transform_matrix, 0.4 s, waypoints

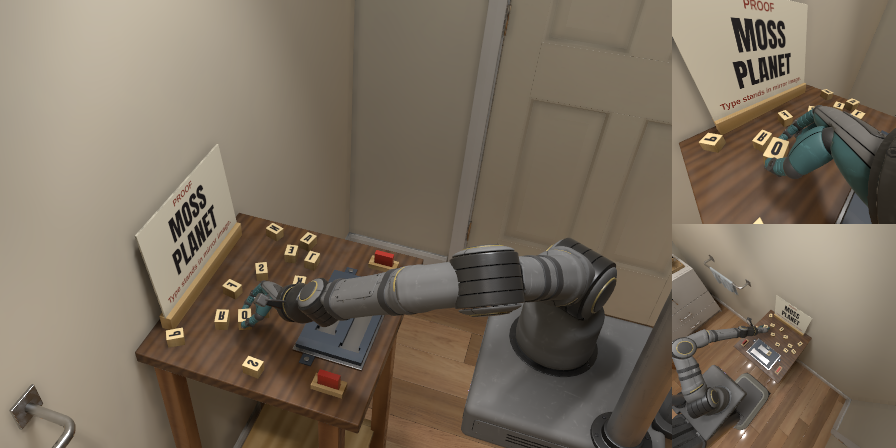R 600 113 65, 60 31 -74, 42 -91 -4, 16, tips 13 19 104, 13 58 105, 5 37 53. Base. Camera 158 845 1021, 26 -71 -66, -94 -35 1
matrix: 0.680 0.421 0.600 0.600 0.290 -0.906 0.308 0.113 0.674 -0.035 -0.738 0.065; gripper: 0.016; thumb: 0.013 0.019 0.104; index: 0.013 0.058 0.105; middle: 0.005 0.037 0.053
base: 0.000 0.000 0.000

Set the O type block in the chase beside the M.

matrix: 0.423 0.869 0.255 0.525 0.614 -0.482 0.625 0.044 0.666 -0.108 -0.738 0.068; gripper: 0.002; thumb: 0.014 0.034 0.100; index: 0.015 0.043 0.101
